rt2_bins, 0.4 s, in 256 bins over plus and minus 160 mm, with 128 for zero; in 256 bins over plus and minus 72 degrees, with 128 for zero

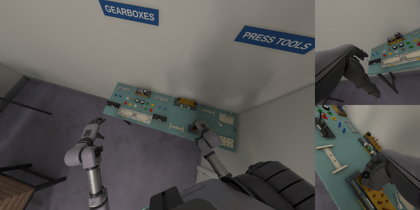R 240 -343 85, 0 0 -100, 97 -23 0, 20, tips 14 30 124, 22 65 125, 5 65 124, -12 43 55, -28 40 51. L 435 276 231, 21 -9 -97, -94 24 -23, 96, tips 15 12 123, 26 -105 124, 5 -106 125, -16 -106 122, -40 -102 103. Base. Camera 212 -19 933, 34 -13 -93, -35 -94 0

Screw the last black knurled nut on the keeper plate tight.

0 129 127 127 128 128 54 241 128 128 128 128 128 128 128 128 128 128 128 128 128 128 128 128 128 128 128 128 128 0 128 128 128 128 128 128 128 128 128 128 128 128 128 128 128 128 128 128
